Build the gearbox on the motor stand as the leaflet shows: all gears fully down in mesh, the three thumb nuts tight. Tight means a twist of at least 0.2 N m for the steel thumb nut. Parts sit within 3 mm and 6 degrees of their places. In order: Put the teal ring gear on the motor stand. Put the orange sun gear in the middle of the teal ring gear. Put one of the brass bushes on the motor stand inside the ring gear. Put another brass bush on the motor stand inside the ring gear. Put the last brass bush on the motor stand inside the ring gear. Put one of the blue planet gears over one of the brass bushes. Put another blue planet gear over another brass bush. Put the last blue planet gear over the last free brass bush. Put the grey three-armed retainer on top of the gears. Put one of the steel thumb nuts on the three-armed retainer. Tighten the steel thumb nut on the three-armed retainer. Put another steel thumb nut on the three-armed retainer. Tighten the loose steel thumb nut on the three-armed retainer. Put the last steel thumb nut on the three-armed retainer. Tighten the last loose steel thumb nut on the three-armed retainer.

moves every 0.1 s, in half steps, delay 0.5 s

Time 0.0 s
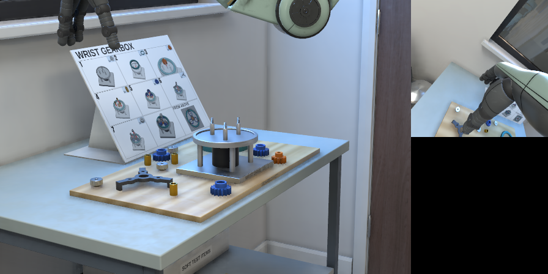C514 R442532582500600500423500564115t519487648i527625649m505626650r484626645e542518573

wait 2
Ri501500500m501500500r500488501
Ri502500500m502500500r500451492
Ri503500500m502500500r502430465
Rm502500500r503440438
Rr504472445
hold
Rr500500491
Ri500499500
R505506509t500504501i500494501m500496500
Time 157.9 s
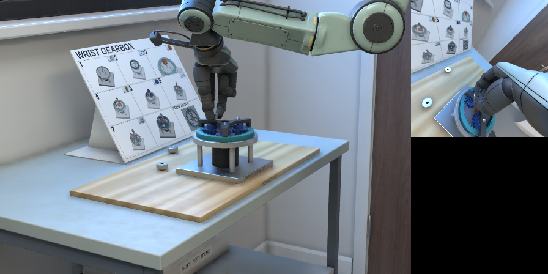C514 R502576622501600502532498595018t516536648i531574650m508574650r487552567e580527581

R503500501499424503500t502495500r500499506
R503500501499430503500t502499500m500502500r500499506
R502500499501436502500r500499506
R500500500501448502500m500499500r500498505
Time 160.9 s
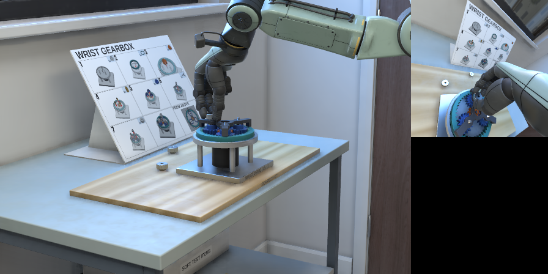C514 R502576622499600501467498594015t516538648i532571650m508574650r487549571e600530580

R503500501499536498500
R503500501499524498500
Rt510524491m499486494
hold
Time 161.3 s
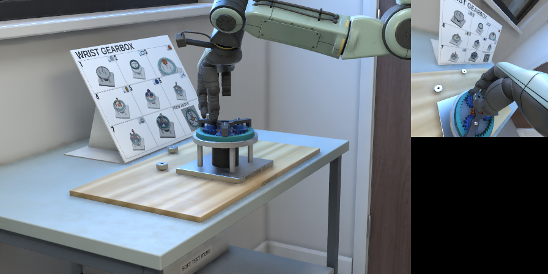C514 R501576622499600502494498600015t517538648i531571649m507574650r487550568e592530580

Rt511525492
Rt509520494i498492497m500489495
Rt503508498i499497499m500496498
Rt499500500i499500500m500501500
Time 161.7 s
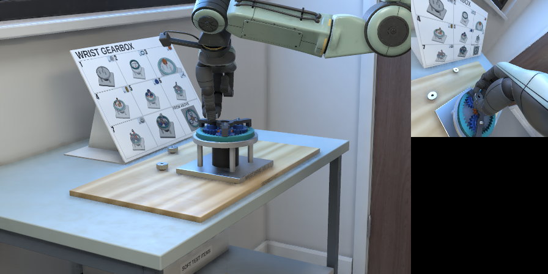C514 R501576622500600502514498599015t516538648i531571649m508575650r487551567e586529581

Rt500499500i500501500
R503498501m500501500
Rt501500500i500501500m500501500
Rt501498500i500502500m500503500
R500500500t501495500i500507500m500504500r500499503
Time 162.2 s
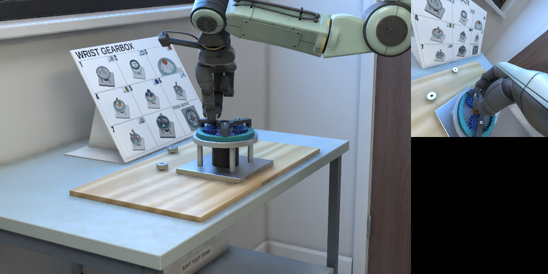C514 R501576622500600502515498599017t516537648i531572649m508575650r487551567e586529581

Rt503495500i499508500r500499506
Rt503498500i499505500r500499507
R500498500m501501500r500499507
R500484500r500499506
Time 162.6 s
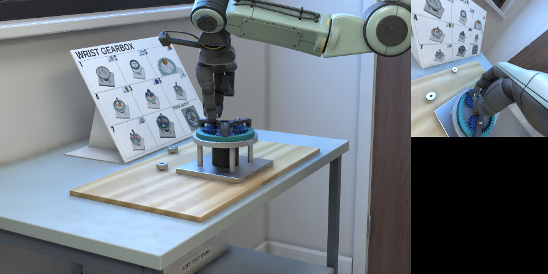C514 R502576622501600502515498599021t516535648i531574650m507577650r487551567e586529581

R499470503500498500500r500499505
R487468517500492500500r500499503
R473476539500486500500
R456500564500474500500
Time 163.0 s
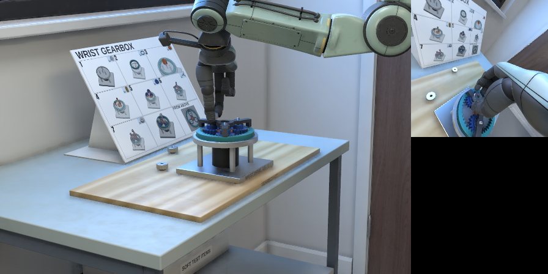C514 R502576622501600502515498599030t519531648i530581650m508580650r487550575e586529581

R443524581500460500500
R438538589501454502500
R438542589501452504500
R445552580501454504500
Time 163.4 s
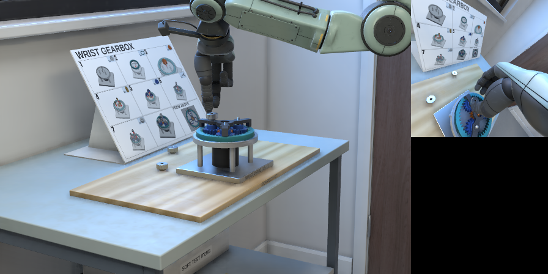C514 R499570626500600502509498600030t519532648i530581650m508581650r487548580e584528582

R454562569501456504500
R469568546501462504500
R484566522501472504500
R494550508503484503500
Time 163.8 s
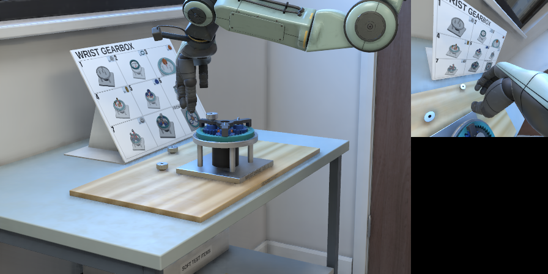C514 R486577645501600501476499597030t519532648i530581650m508581650r487548580e578526588

R500530500501492504500
R501516497
hold
hold
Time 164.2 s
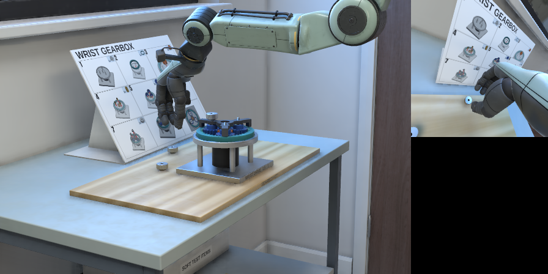C514 R478591656500600500450500587030t519532648i530581650m508581650r487548580e574524594

hold
hold
R498506501502496499500t500496500i500504500m500504500
R499514503502490499500
